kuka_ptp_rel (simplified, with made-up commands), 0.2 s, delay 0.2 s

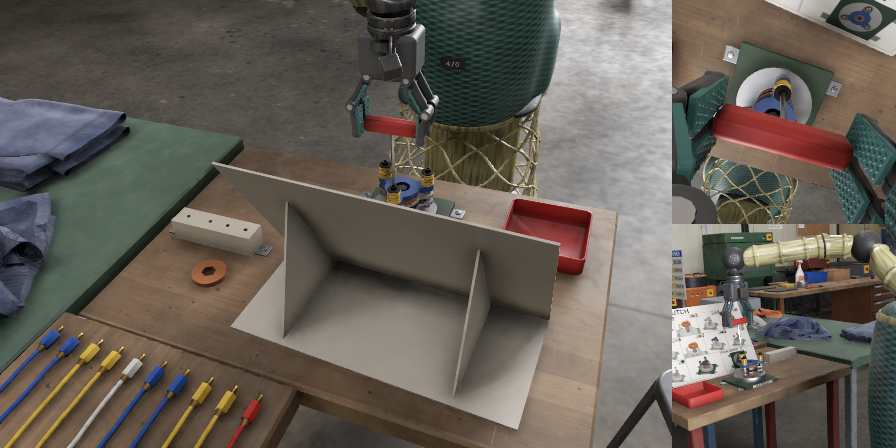R joints 128 15 64 79 128 84 53, 796 44 218, 0 0 -100, 1 -100 0, 83. Torso joints 427. Camera 1534 289 658, -71 -34 -62, -38 92 -7

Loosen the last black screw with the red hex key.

PTP_REL {A1 0.05, A2 0.08, A3 -0.02, A4 0.27, A5 -0.03, A6 -0.12, A7 0.13}
GRIP(73.0)
